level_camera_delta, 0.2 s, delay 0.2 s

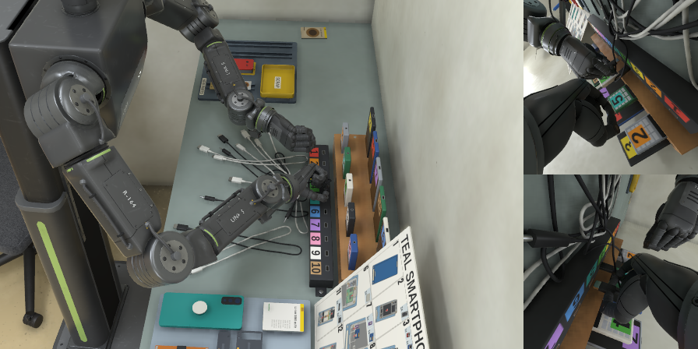R 161 1050 994, 89 45 -2, 6 -7 100, 4, tips 14 28 90, 15 50 92, 6 38 53, -9 36 47, -19 36 42. L 137 1004 1118, 98 14 13, -13 -1 99, 0, tips 14 -33 90, 16 -42 91, 6 -37 57, -9 -35 51, -18 -34 46. Base. Camera 1109, 0 71 71, 100 0 0

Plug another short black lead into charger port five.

R500503499500501500496t501506497i501493497m500500500r500499501l500500500 L500500500t500498499i500502499m500500500r500500499l501500499 B500500500
